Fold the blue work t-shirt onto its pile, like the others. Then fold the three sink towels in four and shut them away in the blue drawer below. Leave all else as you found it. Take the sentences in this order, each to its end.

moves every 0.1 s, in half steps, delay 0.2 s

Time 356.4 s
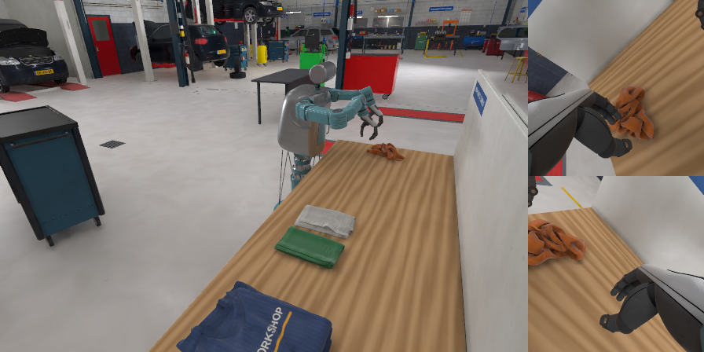C527 R656658682484598508589518457039t515520624i521574626m504574625e597614630 L683658738484598508411482543040t515481624i521426625m504425625e687624813

hold
B500501500
hold
B500503499
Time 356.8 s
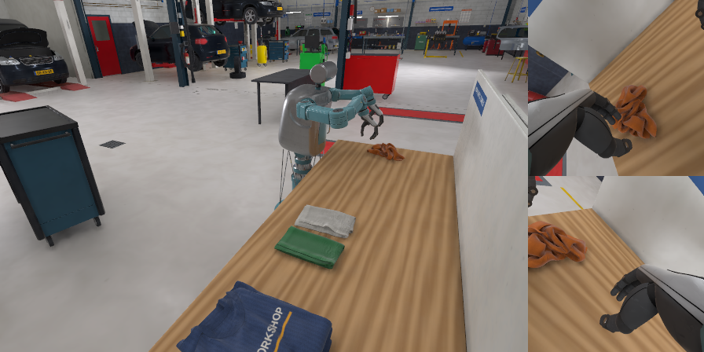C527 R656658682484598508589517457039t515520624i521574626m504574625e598614631 L684658738484598508411482543040t515481624i521426625m504425625e688624814

B501504499
B501505499
B501506500
B501507499
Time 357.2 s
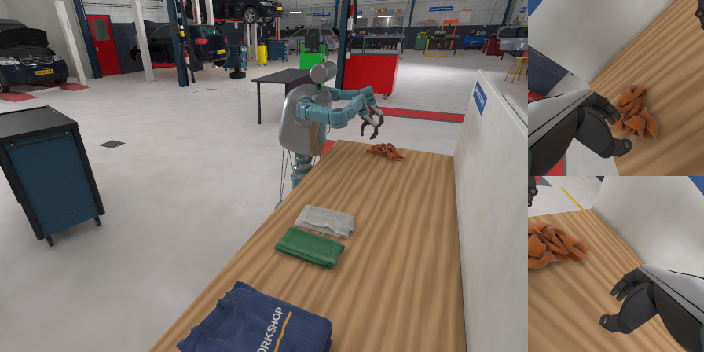C527 R657658683484598508588518457039t515520624i521574626m504574625e598614632 L685658739484598508412482543040t515481624i521426625m504425625e689624815

B501507499
B501507499
B501508499
B501509498
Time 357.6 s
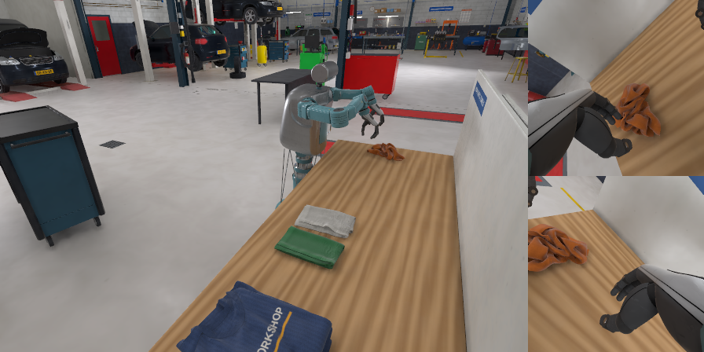C527 R659658686484598508588518457039t515520624i521574626m504574625e600614635 L686658742484598508412482543040t515481624i521426625m504425625e691624818

B501509498
B502509499
B502510499
B501510498
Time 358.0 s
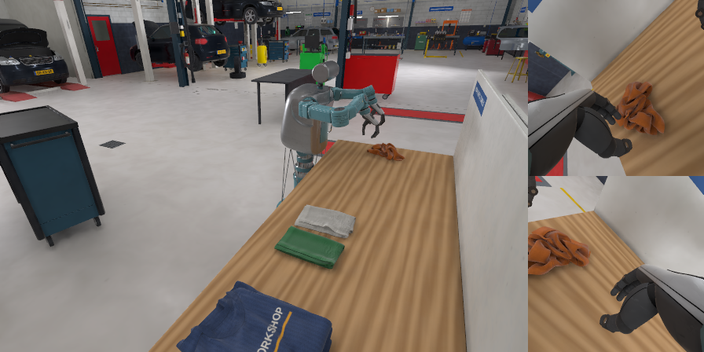C527 R661658689484598508588517456039t515520624i521574626m504574625e601614638 L689658745484598508412482544040t515481624i521426625m504425625e694624820

B501510498
B502510499
B502510499
B501511498
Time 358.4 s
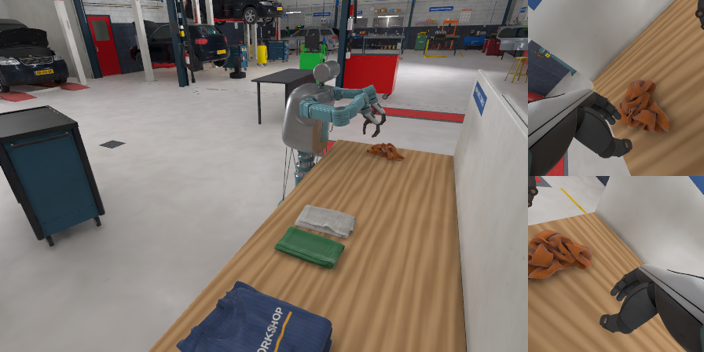C527 R663658692484598508588517456039t515520624i521574626m504574625e603614642 L691658748484598508412482544040t515481624i521426625m504425625e697624824

B501511498
B501510499
B502509499
B502509498
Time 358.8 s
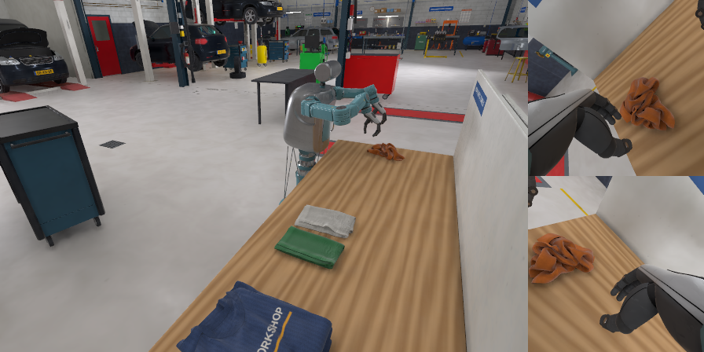C527 R665658696484598508588517455039t515520624i521574626m504574625e605614646 L694658751484598508412482545040t515481624i521426625m504425625e699624827

B501509498
B501508499
B501507499
B501507499
